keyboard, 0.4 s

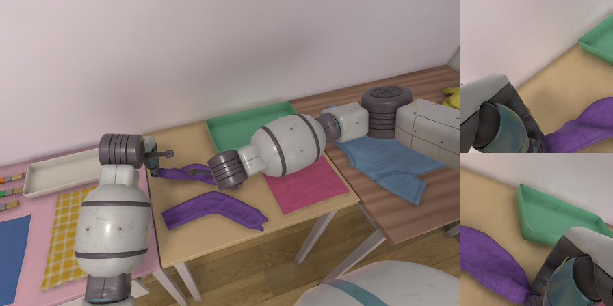R -7 732 486, 0 100 0, 20 0 98, 0, tips 22 46 151, 25 71 153, 9 55 79. L -248 663 486, 1 100 -1, 22 -1 -98, 0, tips 22 -48 154, 25 -67 156, 8 -56 79. Base. Camera 751, -1 77 64, 100 1 0

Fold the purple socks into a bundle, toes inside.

R> r25 s2 thumb 0 2 -1 index 0 -2 0
